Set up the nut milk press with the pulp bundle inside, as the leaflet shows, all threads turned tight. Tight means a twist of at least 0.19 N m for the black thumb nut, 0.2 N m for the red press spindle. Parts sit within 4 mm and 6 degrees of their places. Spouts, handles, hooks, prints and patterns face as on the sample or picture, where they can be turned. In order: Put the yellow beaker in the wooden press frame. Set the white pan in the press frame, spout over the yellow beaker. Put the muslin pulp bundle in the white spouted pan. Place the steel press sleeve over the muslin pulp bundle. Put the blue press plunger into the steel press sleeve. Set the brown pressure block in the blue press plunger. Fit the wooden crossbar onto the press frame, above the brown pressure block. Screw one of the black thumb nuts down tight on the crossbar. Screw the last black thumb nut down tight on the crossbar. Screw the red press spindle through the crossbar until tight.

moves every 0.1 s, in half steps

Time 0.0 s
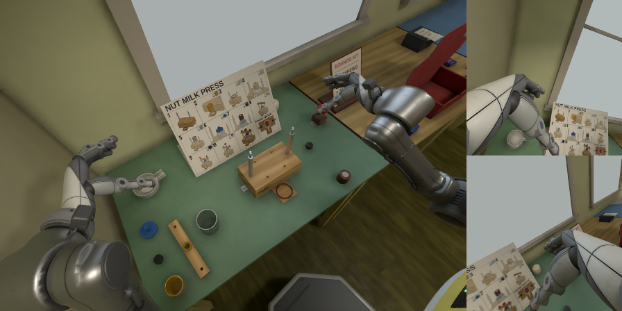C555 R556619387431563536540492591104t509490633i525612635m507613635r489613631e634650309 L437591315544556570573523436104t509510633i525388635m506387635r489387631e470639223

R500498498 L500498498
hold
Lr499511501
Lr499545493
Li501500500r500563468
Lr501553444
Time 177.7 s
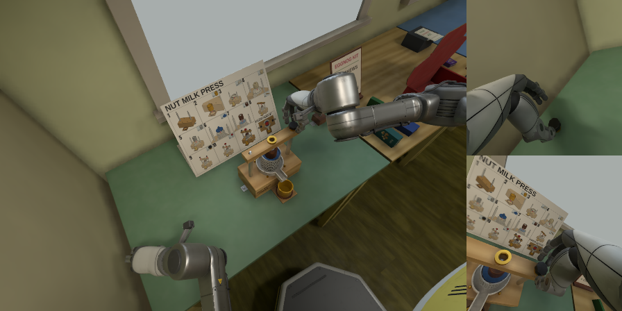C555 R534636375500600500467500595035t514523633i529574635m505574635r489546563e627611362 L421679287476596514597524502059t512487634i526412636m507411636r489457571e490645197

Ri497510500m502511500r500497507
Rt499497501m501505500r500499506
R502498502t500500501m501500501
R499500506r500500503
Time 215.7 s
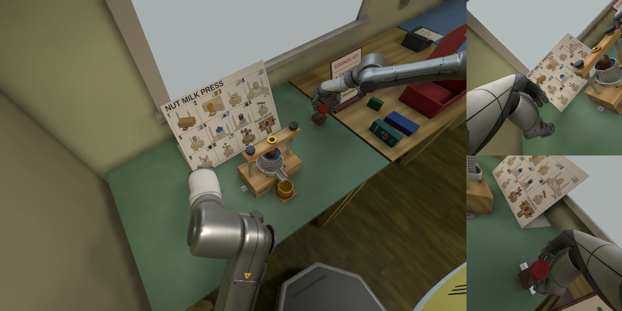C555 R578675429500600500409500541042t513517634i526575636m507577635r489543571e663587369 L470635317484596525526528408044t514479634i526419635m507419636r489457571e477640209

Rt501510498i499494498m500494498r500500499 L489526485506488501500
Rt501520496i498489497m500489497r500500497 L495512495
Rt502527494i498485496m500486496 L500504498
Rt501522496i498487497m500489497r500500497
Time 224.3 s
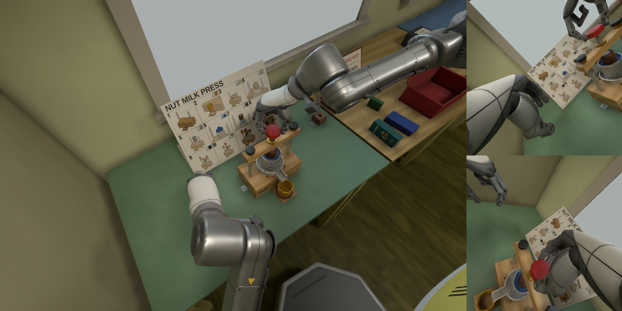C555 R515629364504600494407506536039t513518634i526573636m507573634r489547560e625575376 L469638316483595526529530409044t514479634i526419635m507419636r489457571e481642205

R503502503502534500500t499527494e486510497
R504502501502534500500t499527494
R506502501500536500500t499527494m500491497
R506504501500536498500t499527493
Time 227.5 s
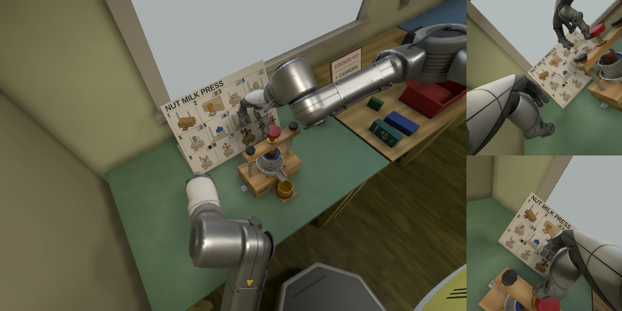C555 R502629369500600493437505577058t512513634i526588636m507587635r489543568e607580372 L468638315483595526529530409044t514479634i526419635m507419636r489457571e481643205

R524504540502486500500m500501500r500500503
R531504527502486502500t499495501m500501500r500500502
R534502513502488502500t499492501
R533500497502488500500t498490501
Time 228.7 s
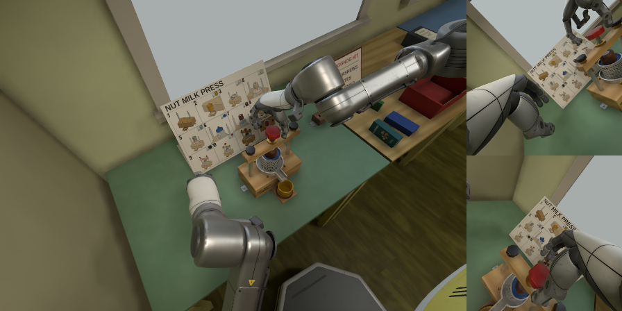C555 R512631365500600496420503560072t511501633i526588636m507589635r489543571e620580375 L469638316483595526529530409044t514479634i526419635m507419636r489457571e482642205

R476500480502490500500t502511501
R471498490502490500500t502510500
R468498497502490502500t502512500
R467500511502490502500t502514500
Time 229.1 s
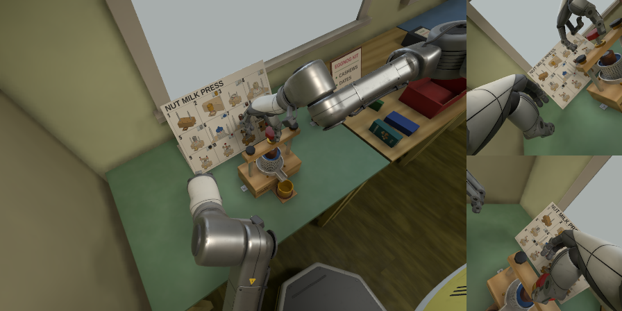C555 R507631362501600497416502554070t511502633i526588636m507589635r489543571e614580374 L469637316483595526529530409044t514479634i526419635m507419636r489457571e481642205

R472500525502490500500t503517500
R484500537502488500500t503518500
R498500547502488500500t502515500
R512502539500486502500t501505500
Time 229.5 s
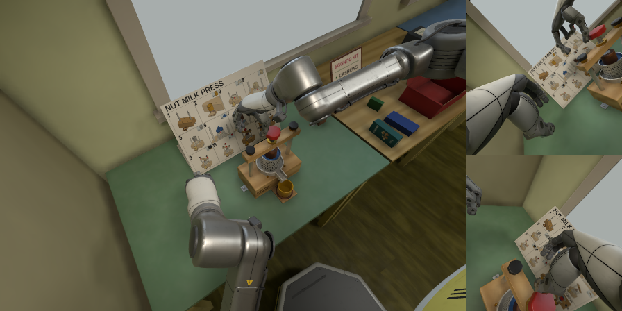C555 R501631367501600497413502548051t514522633i526588636m507589635r489543571e612579373 L468638316483595526529530409044t514479634i526419635m507419636r489457571e481642205

R519498528502488502500t500499500
R525496518502488502500t499495500
R529498508502488500500t499492501e531488509
R535500501502490500500t498488501
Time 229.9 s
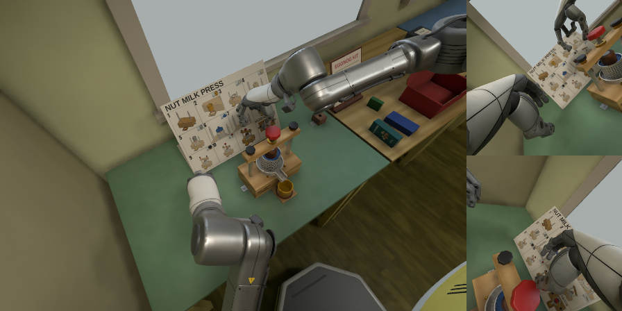C555 R505631372501600498409501541046t515527633i526588636m507589635r489543571e617577375 L469638316483595526529530409044t514479634i526419635m507419636r489457571e481642205

R538502494500490500500t497484501
R539502482500490500500t497480501
R534504464500490502500t496477501
R523502450500490502500t496478500
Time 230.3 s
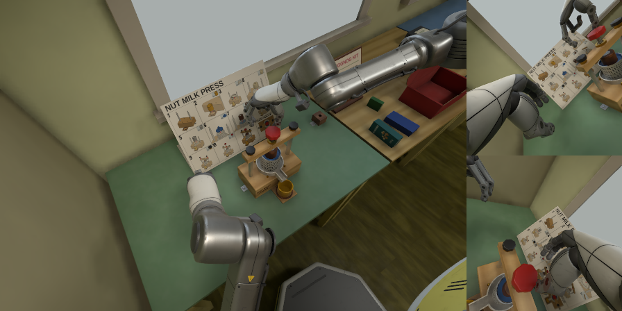C555 R512632371500600499406501534060t512513634i526588636m507589635r489543571e624576376 L469638317483595526529530409044t514479634i526419635m507419636r489457571e481643205

R509502449500490500500t498488499
R494502460500490500500
R486502468500490500500t501507501
R481502475500490500500t502510501
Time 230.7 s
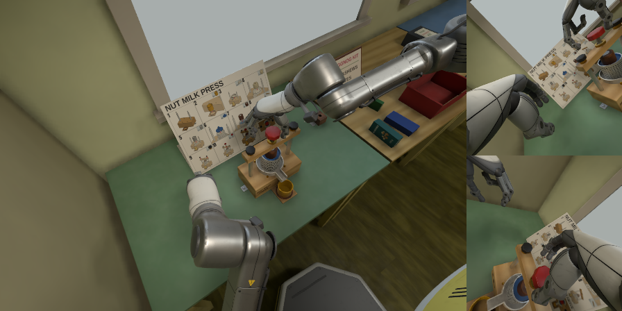C555 R511632362500600499404501526070t511502633i526588636m507589635r489543571e623577376 L469638316483595526529530409044t514479634i526419635m507419636r489457571e481643205

R476500480500490500500t502511501
R472498488502490500500t502513500
R466498497502490502500t503516500
R467498513502490502500t503519500
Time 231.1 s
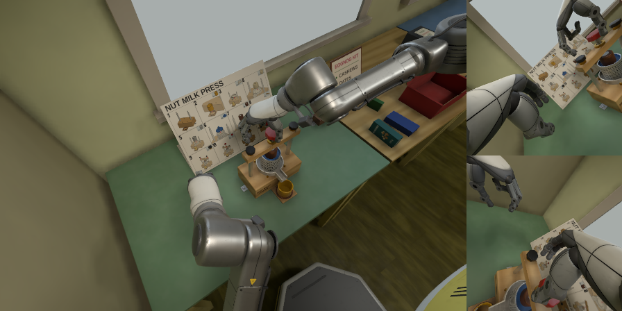C555 R506632358501600499402501520070t511502633i526588636m507589635r489543571e617577375 L469637316483595526529530409044t514479634i526419635m507419636r489457571e481643205

R471500529502488500500t503520500
R484500536502490500500t503515500
hold
Rt500499500
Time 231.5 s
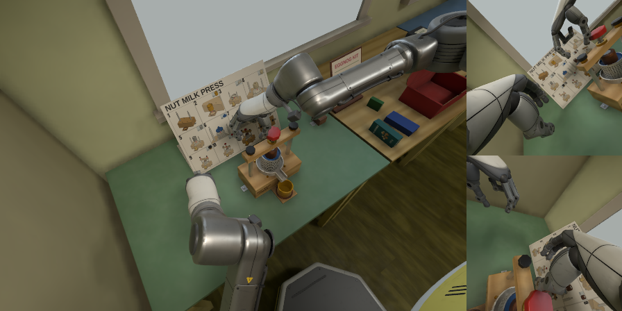C555 R501633362501600499401501515048t514524633i526588636m507589635r489543571e614576375 L468638317483595526529530409044t514479634i526419635m507419636r489457571e481643206

Rt499495500
Rt499491501
Rt498489501
R504500501t498488501
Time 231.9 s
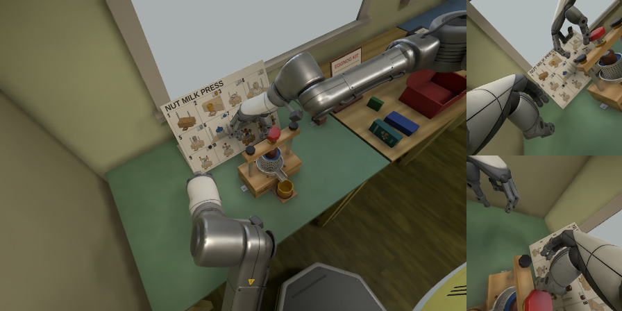C555 R501632362500600500401500514050t514523634i526588636m507589635r489543571e614576375 L469638316483595526529530409044t514479634i526419635m507419636r489457571e481643205

Rt498487500
Rt498486500
Rt498485500
Rt497484500
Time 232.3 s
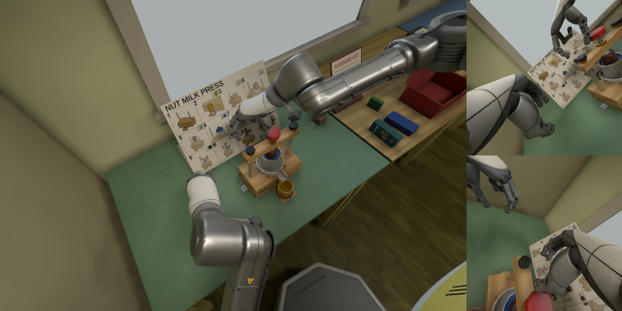C555 R500632362500600500401500514052t514520634i526588636m507589635r489543571e613575375 L469638316483595526529530409044t514479634i526419635m507419636r489457571e481643205

Rt497483500
Rt497482500
Rt497481499
Rt497480499
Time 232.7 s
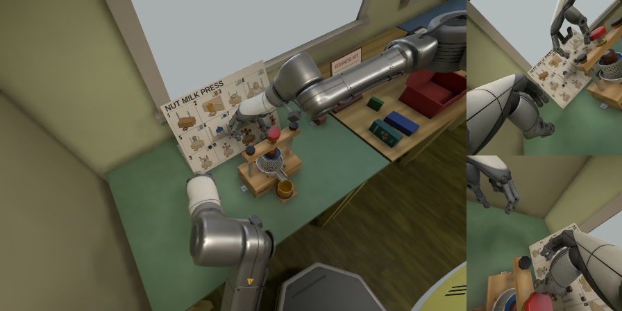C555 R500632361500600500401500514054t513519634i526588636m507589635r489543571e613576375 L468638316483595526529530409044t514479634i526419635m507419636r489457571e481643205

Rt497479499
Rt497478499
Rt497478498
Rt496477498
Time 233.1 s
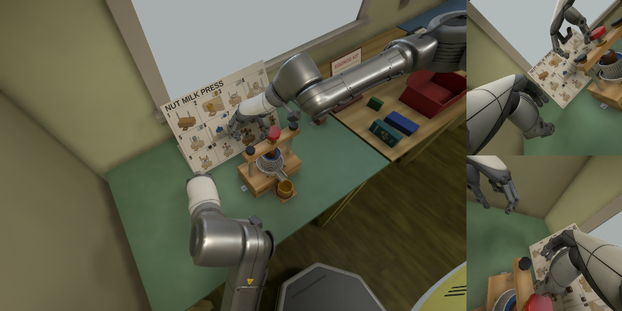C555 R500632361500600500401500514055t513517634i526588636m507589635r489543571e613576375 L468638316483595526529530409044t514479634i526419635m507419636r489457571e481643205

Rt496476498
Rt496476498
Rt496476497
hold
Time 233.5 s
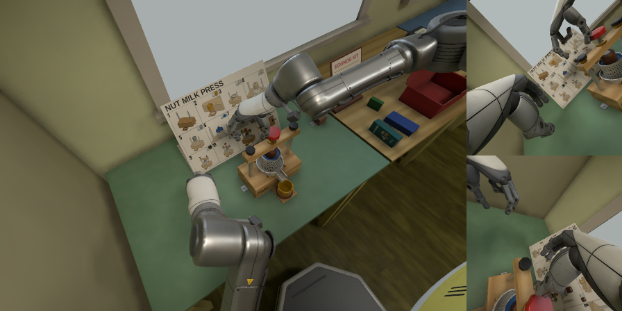C555 R500632361500600500401500514056t513517634i526588636m507589635r489543571e613576375 L468638316483595526529530409044t514479634i526419635m507419636r489457571e481643205

Rt497479497
Rt497480498
Rt497483498
Rt498484498
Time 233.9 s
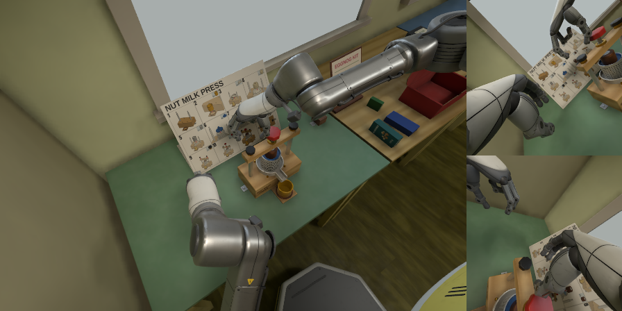C555 R500632361500600500401500515054t513518633i526588636m507589635r489543571e613576375 L469638316483595526529530409044t514479634i526419635m507419636r489457571e481643205

hold
hold
hold
R512502511e502490502
R511502515e500490502
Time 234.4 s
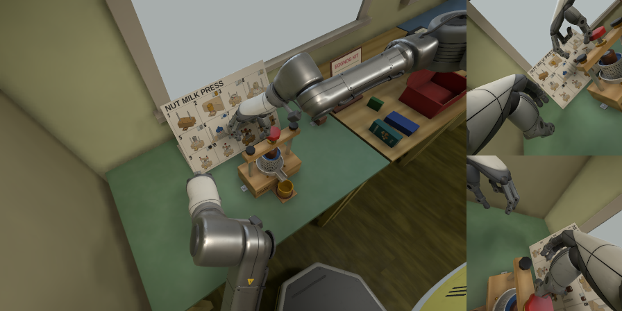C555 R500632361500600500401500515053t514519632i526588636m507589635r489543571e613575375 L469638316483595526529530409044t514479634i526419635m507419636r489457571e481643205

R512502519e502498500
R512504519e502500500
R512504519e502500500
R515504517
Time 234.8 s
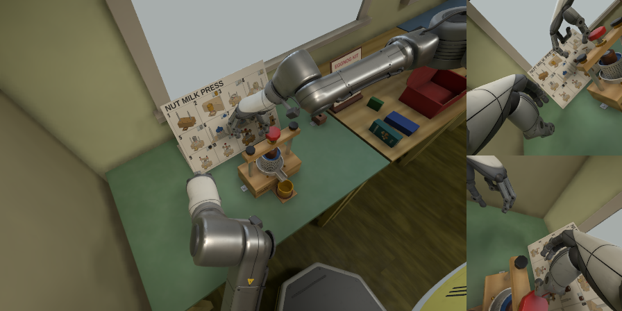C555 R500632364500600500401500515053t514520631i526588636m507589635r489543571e613574375 L469638316483595526529530409044t514479634i526419635m507419636r489457571e481643205

R517506516
R517506514
R518506512
R518506510
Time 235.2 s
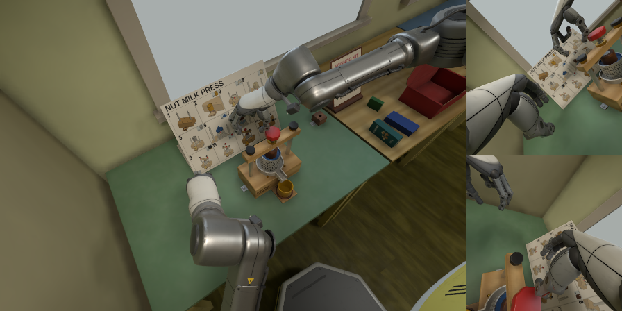C555 R501632367501600500401501514052t514520631i526588636m507589635r489543571e614573375 L469638316483595526529530409044t514479634i526419635m507419636r489457571e482643205

R519506506
R520506502
R521506498
R521506498
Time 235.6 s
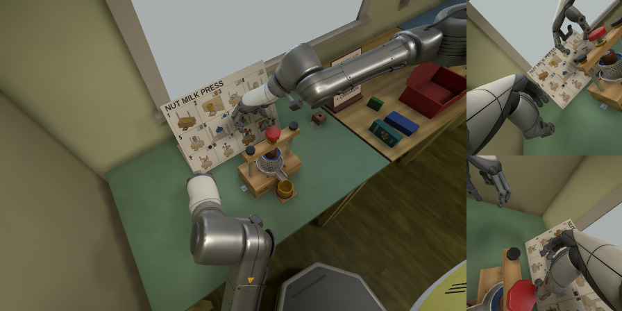C555 R502632370501600500401501514053t514519631i526588636m507589635r489543571e616572376 L469638316483595526529530409044t514479634i526419635m507419636r489457571e482642205

R523506497
R522506494
R521504490
R519504488
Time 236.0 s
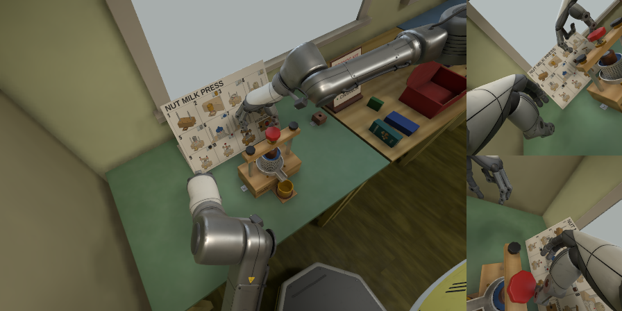C555 R506632371501600500401501513067t511506631i526588636m507589635r489543571e619573376 L469638317483595526529530409044t514479634i526419635m507419636r489457571e482642205

R515502489
R512500490t500501500
R511502494
R511502494t501504501
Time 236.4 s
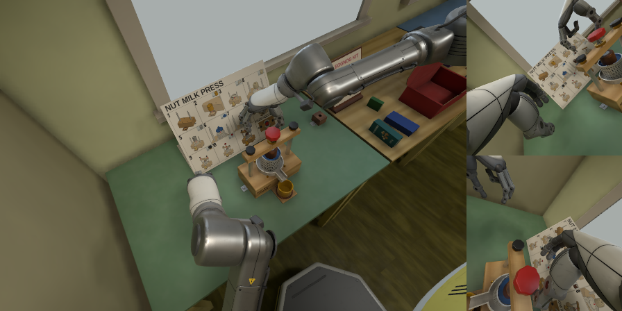C555 R508633370500600500401500514071t511502631i526588636m507589635r489543571e621573376 L469638316483595526529530409044t514479634i526419635m507419636r489457571e481642205

R512500490t501504501
R513500488t501504501
R513502488t501504501
R511502488t501504501
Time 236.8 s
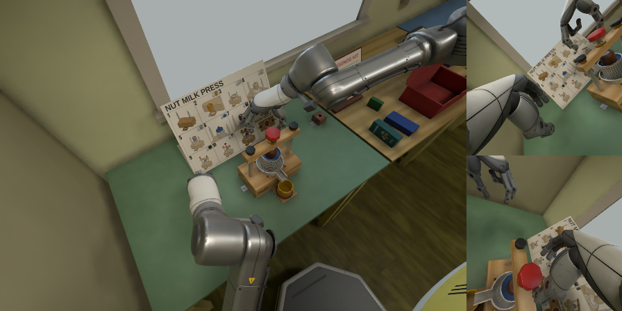C555 R511633369500600500401500514066t511506632i526588636m507589635r489543571e623574376 L469638316483595526529530409044t514479634i526419635m507419636r489457571e481642205

R509502486t501504500
R505502485t501505500
R503502484t501505500
R504502482t501506500
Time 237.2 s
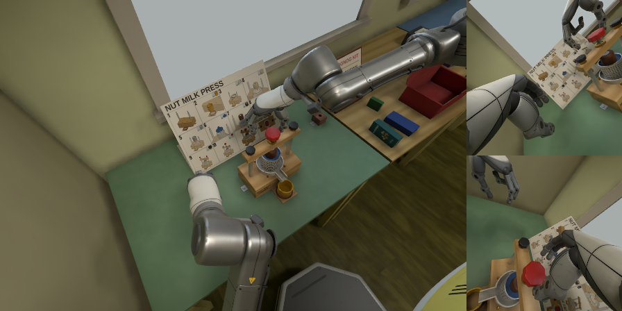C555 R512633367501600500401501514064t512508633i526588636m507589635r489543571e625574376 L469638316483595526529530409044t514479634i526419635m507419636r489457571e481642205

R504502482t501507500
R502502482t501508500
R497502483t501508500
R495502483t501509501
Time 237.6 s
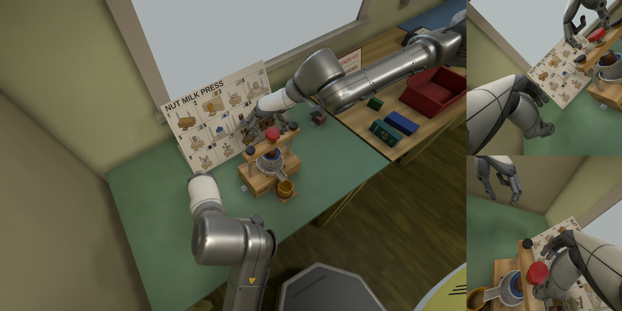C555 R513633364501600500401501514064t512509633i526588636m507589635r489543571e625575376 L469637316483595526529530409044t514479634i526419635m507419636r489457571e481642205

R495500483t502511501
R494502482
R493502484t502513500
R491502486t502515500
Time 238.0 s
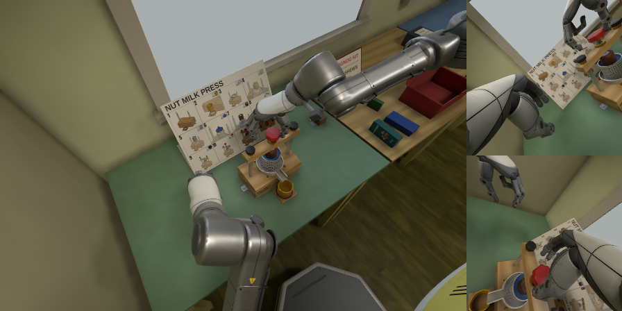C555 R512633362501600500401501514065t512508634i526588636m507589635r489543571e624575376 L469637316483595526529530409044t514479634i526419635m507419636r489457571e481642205

R490502490t503516500
R488502491
R488502491t503517500
R487502493t503518499
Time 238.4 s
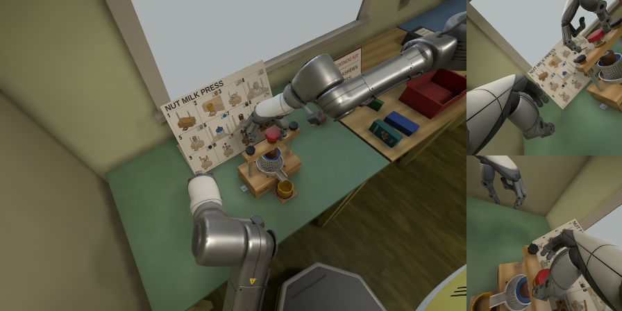C555 R511633359501600500401501515065t512508634i526588636m507589635r489543571e622576376 L469637316483595526529530409044t514479634i526419635m507419636r489457571e481642205

R485502495t503519499
R484502499
R485500503t503518499
R486500507
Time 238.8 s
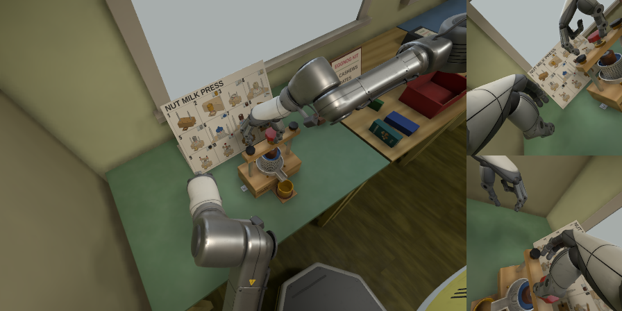C555 R508633357501600499401501515058t513515634i526588636m507589635r489543571e619577375 L469637316483595526529530409044t514479634i526419635m507419636r489457571e481642205

R488500510t502513499
R489500512t501505500
R494500509t500498501
R495498505t499493501
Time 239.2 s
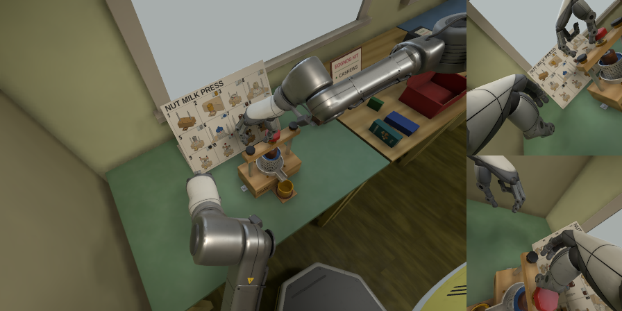C555 R505633359501600500401501515044t515529633i526588636m507589635r489543571e617577375 L469638316483595526529530409044t514479634i526419635m507419636r489457571e481642205

R495498505t498489501
R492498507t498487501
R494498509t498486501e490490500
R498498512t498486500
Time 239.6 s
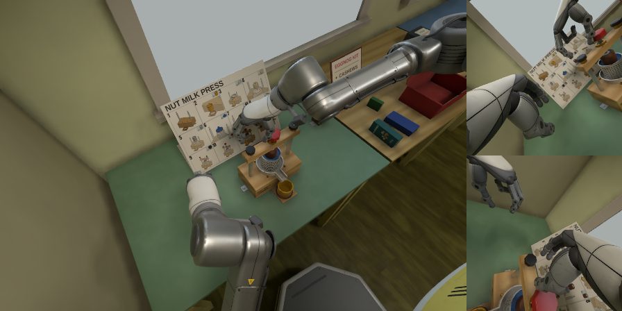C555 R503633359500600500401500514051t514522634i526588636m507589635r489543571e615576375 L469638316483595526529530409044t514479634i526419635m507419636r489457571e481642205

R499498514t498486500
R501498515t498485500
R501498515t497484500
R503498515t497484500
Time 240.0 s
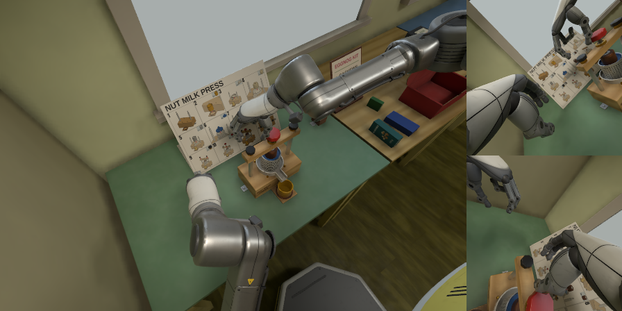C555 R501633361500600500401500515054t513519634i526588636m507589635r489543571e614575375 L469638316483595526529530409044t514479634i526419635m507419636r489457571e482642205

R507500516t497483499
R509500516t497483499
R511500517t497482499
R511500517t497481499
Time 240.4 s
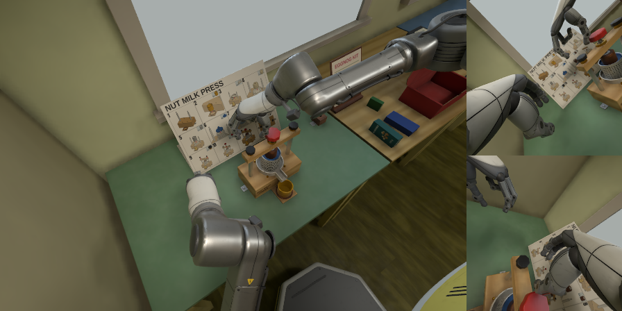C555 R500633363500600500401500515054t513519633i526588636m507589635r489543571e613575375 L468638316483595526529530409044t514479634i526419635m507419636r489457571e482642205

R513500517t497480499
R515502515
R518502512t497480499
R518502510
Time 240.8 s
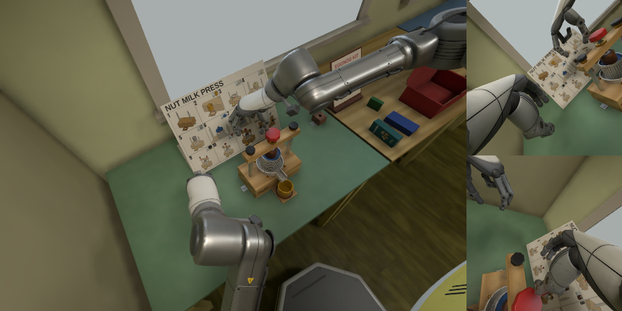C555 R500633367500600500401500514054t513518633i526588636m507589635r489543571e614574375 L469638316483595526529530409044t514479634i526419635m507419636r489457571e482642205

R519502508
R519502506t497480498
R522502503
R522502503t497482498
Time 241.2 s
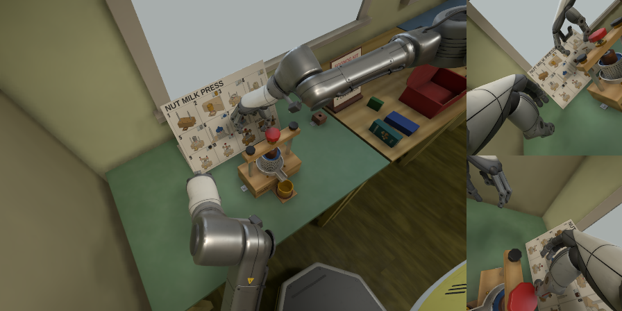C555 R502632369500600500401500514054t514519632i526588636m507589635r489543571e616573375 L469638316483595526529530409044t514479634i526419635m507419636r489457571e482642205

R524504503t497483499
R524504503t497483499
R524506501
R518506500
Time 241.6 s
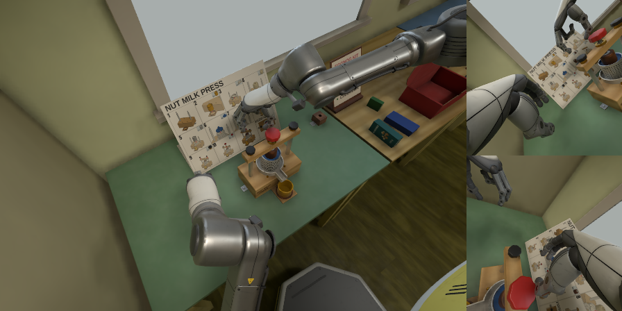C555 R504632370500600500401500514051t514522630i526588636m507589635r489543571e618573376 L469638316483595526529530409044t514479634i526419635m507419636r489457571e482642205

hold
hold
hold
R495504505
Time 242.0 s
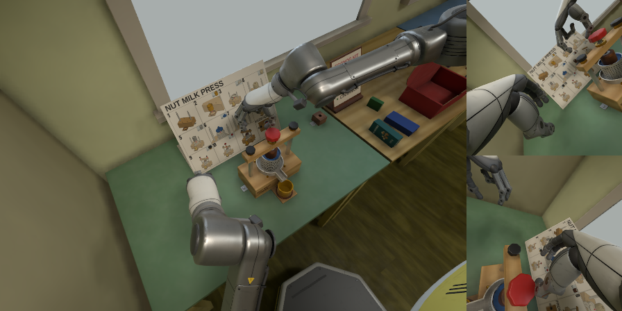C555 R505632371500600500401500514052t514520630i526588636m507589635r489543571e618573376 L469638316483595526529530409044t514479634i526419635m507419636r489457571e482642205

R486504517
R505502517
R532498513t501505502
R549498502t501509503
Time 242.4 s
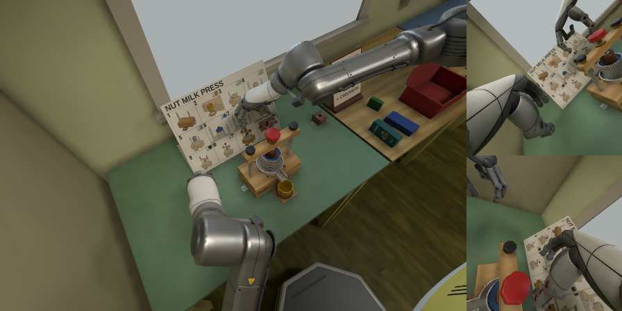C555 R506633374500600500401500514068t511504631i526588636m507589635r489543571e619573376 L469638316483595526529530409044t514479634i526419635m507419636r489457571e482642205

R551498490t501509503
R544500475
R536498465e530500502
R525498458
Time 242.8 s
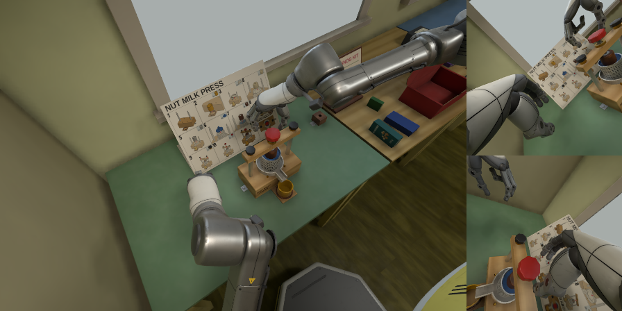C555 R515633370500600500401500514060t512513634i526588636m507589635r489543571e628574377 L469638316483595526529530409044t514479634i526419635m507419636r489457571e481642205

R515498456
R508500471
R504500489
hold
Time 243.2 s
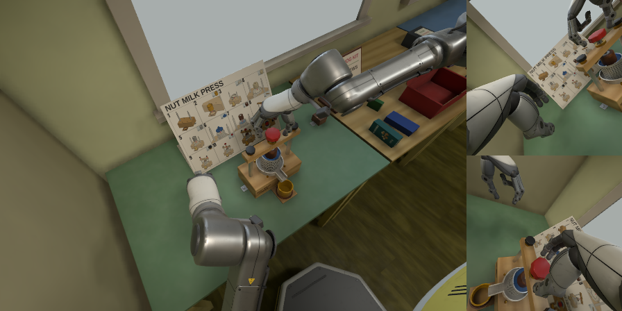C555 R516633364500600500401500514059t512513634i526588636m507589635r489543571e629575377 L469638316483595526529530409044t514479634i526419635m507419636r489457571e481642205

hold
Ri500498500m500498500
R500500498t501504500i500495500m500495500
Rm500495500
Rt501504500i500495500m500495500
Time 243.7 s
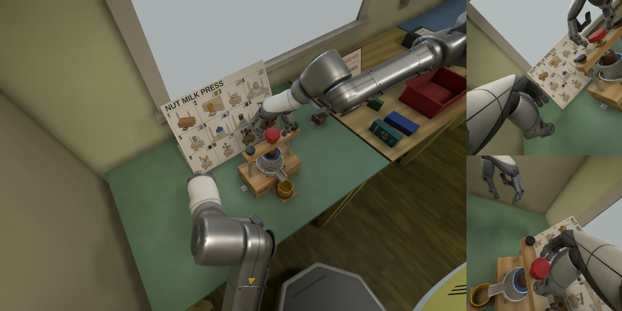C555 R516633364500600500401500514053t513516634i526584636m507585635r489543571e628575377 L469638316483595526529530409044t514479634i526419635m507419636r489457571e481642205

Rt501504500i500495500m500495500
Rt501504500i500494500m500495500
Rt501504500i500494500m500495500
Rt501504500i500494500m500495500
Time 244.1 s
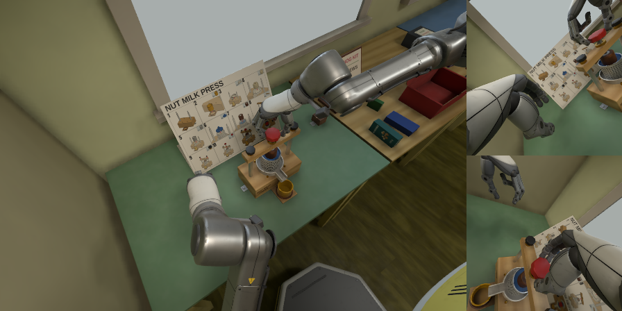C555 R516633364500600500401500514042t514520634i526578636m507578636r489543571e628575377 L469638316483595526529530409044t514479634i526419635m507419636r489457571e481642205

Rt500499500i499499500m500495500
Rt500506499i499496499m500497499
Rt502519496i499490498m499492497r500500497
R505498497500502500500t503531492i498485496m499487495
R504498499500514500500t503532491i498484496m499486495r500500497
R502498498500528500500t503532491i498482496m500484495r500500497
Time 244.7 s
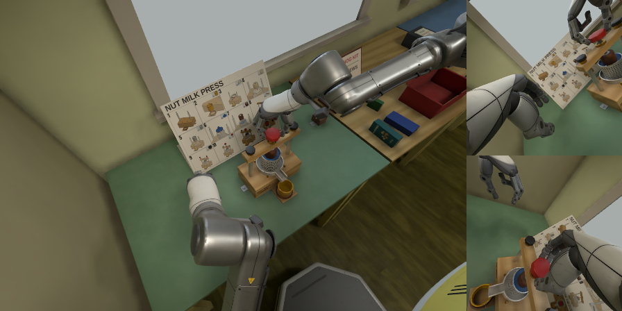C555 R516633364500600500402500518039t514522634i526577636m506576635r489543568e628576376 L469638316483595526529530409044t514479634i526419635m507419636r489457571e481642205

R502498498502536500500t503532491r500500497
R502498498502538500500t503532491r500500497
R503498497500538500500t503532490i497483495m499485494r500501497
R503498497500538500500t503532490r500501497
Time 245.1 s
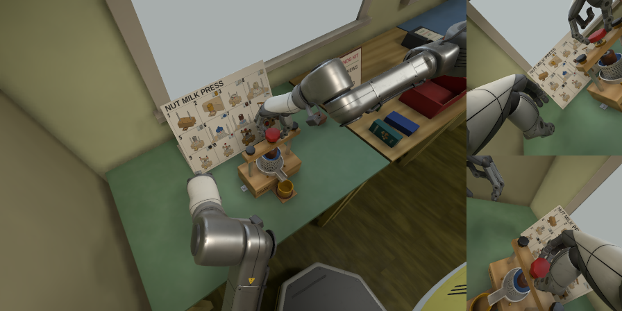C555 R516633364500600500409500543038t514522634i527576636m507576636r489544564e626581375 L469638316483595526529530409044t514479634i526419635m507419636r489457571e481642205

R503498497500538500500t503532490r500501497
R503498497500538500500t503532490e475512495
R503498497500526500500t503532491r500501498
Rt503532491
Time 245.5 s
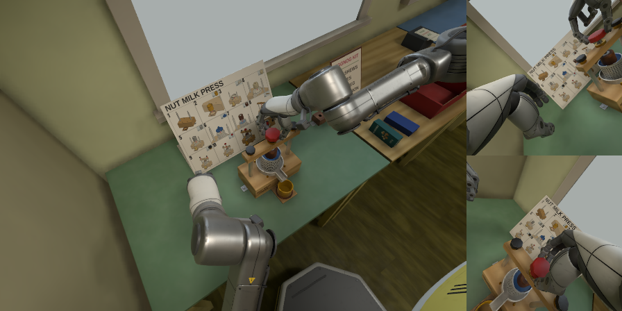C555 R516633364500600500420500561038t514522634i529576636m507576635r489545561e623584374 L469638316483595526529530409044t514479634i526419635m507419636r489457571e481643205

Rt503532491r500502499
Rt503532491
R501498494500510500500t503532491m499486495
R501498494500524500500t503532491
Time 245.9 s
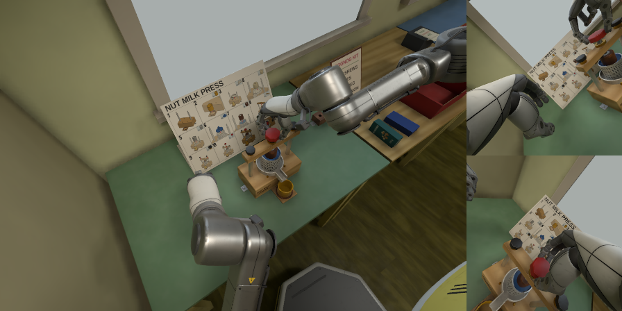C555 R517633364500600500422500562038t514522634i529576636m508576635r489547560e623584374 L469638316483595526529530409044t514479634i526419635m507419636r489457571e481643205

R499498494500538500500t503532491
R499498494500546500500t504532491
R498498491500548500500t504532490i494483495
R497498493500548498500t504532491i493482495
